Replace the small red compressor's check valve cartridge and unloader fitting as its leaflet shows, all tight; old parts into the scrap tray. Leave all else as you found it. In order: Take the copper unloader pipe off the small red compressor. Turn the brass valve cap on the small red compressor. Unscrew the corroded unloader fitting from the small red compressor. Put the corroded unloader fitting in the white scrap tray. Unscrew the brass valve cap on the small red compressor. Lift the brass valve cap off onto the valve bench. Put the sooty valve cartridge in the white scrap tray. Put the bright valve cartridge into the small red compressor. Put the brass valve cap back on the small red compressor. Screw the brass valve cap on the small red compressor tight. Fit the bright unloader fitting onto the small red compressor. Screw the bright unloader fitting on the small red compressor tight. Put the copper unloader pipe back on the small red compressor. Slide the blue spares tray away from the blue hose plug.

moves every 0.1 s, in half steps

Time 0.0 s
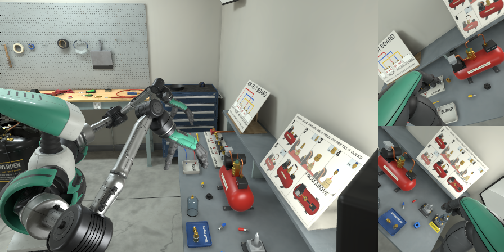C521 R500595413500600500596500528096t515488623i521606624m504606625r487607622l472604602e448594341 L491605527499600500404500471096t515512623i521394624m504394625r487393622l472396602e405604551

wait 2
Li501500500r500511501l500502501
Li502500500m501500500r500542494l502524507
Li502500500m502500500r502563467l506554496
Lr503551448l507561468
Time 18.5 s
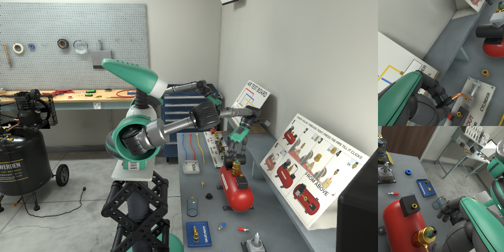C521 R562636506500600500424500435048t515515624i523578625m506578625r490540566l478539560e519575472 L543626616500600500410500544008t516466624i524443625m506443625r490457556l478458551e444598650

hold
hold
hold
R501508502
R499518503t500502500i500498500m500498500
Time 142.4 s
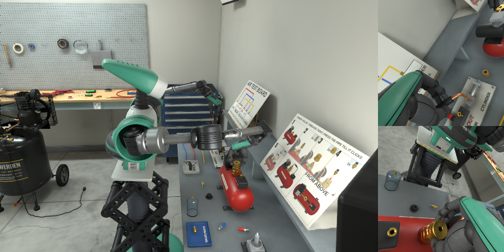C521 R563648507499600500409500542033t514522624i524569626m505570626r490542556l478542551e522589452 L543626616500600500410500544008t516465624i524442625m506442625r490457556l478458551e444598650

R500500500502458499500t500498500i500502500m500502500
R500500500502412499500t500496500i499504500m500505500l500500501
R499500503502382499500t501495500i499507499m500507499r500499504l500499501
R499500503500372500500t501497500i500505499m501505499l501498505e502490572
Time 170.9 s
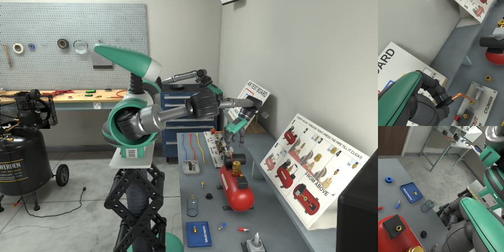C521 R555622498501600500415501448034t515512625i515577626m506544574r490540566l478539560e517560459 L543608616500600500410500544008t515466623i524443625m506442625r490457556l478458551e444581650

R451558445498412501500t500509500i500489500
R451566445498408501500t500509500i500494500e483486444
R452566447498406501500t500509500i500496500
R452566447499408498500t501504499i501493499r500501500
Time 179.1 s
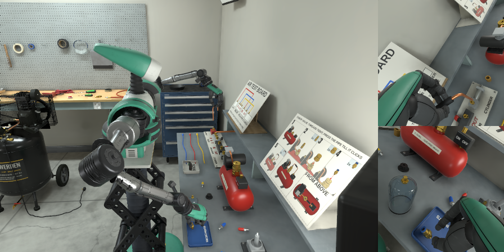C521 R510689448494599516594500534010t513525625i516556627m506544565r489542557l478541552e442585393 L543608616500600500410500544008t516466623i524443625m506442625r490457556l478458551e444581650

Rt502497500i499513499m500499507r500498506l501498505
Rt501501500m500500505r500500504
Rt500504500r500500504l500500504
Rt500503500i500499500m500500502r500500502l500500502 Lt503486496i499505499
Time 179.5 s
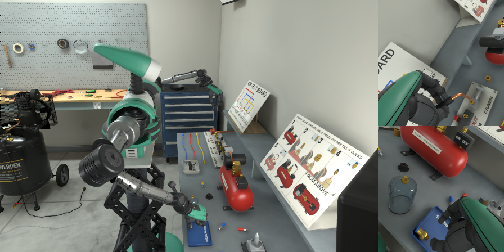C521 R510689448494599516594500534018t515523625i515569626m506543572r490541563l479539557e442585393 L543608616500600500410500544008t516466623i524443625m506442625r490457556l478458551e444581650

Rr500500502l500500502
hold
Rr500500501 Lt501487495i498507497m499506497
Rr500499501
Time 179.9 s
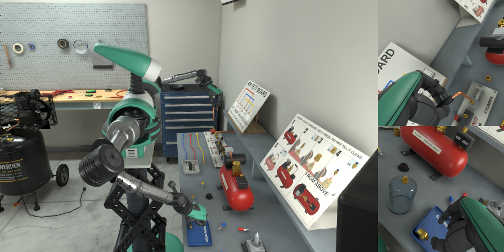C521 R510689448494599516594500534016t515525625i515569626m506543574r490541565l478539559e442585393 L543608616500600500410500544008t517465624i524441626m506442625r490457556l478458551e444581650

hold
Rr500499501
hold
hold
R497498503500496500500
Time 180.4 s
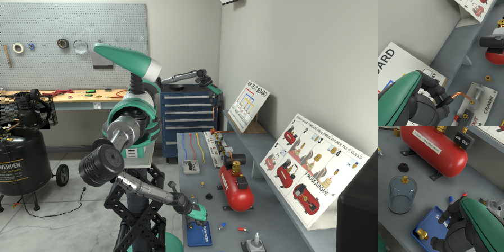C521 R510689448494599516594500534016t515525625i515569626m506543574r490540566l478539559e442585393 L543608616500600500410500544008t516465623i524441625m506442625r490457556l478458551e444581650

R495498509500492500500
R491498513500486500500
R490496516500482500500
R486496517501480502500
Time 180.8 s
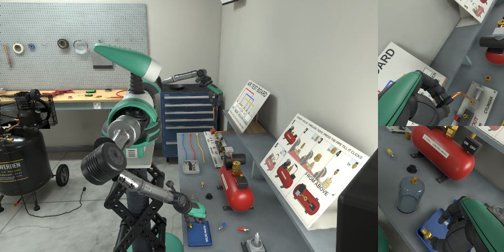C521 R508688451492599515590500544016t515525625i515569626m506543574r490540566l478539559e444583393 L543608616500600500410500544008t516465623i524441625m506442625r490457556l478458551e444581650

R486496517503480501500
R489498514502484499500 Lt500488496i499507498m500505498
R493498510502490499500
R496498506500496500500
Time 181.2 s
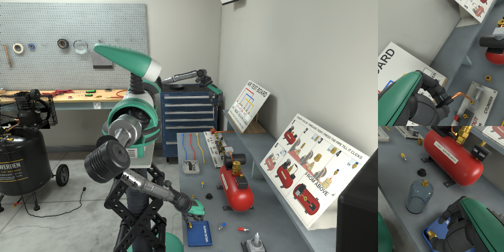C521 R506688453491598515585500553016t515525625i515569626m506543574r490540566l478539559e446581393 L543608616500600500410500544008t516465623i524442625m506442625r490457556l478458551e444581650

hold
hold
hold
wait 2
R498506501500502500500
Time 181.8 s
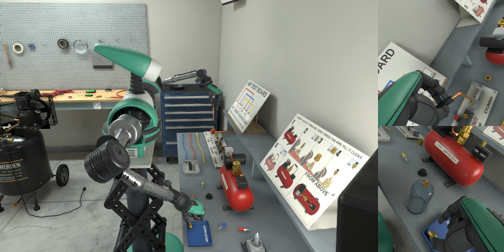C521 R506688453491598515585500552016t515525625i515569626m506543574r490540566l478539559e446582393 L543608616500600500410500544008t516465623i524442625m506442625r490457556l478458551e444581650

R498514501500504500500
R499522503500506500500
R497526503500506500500
R497526503
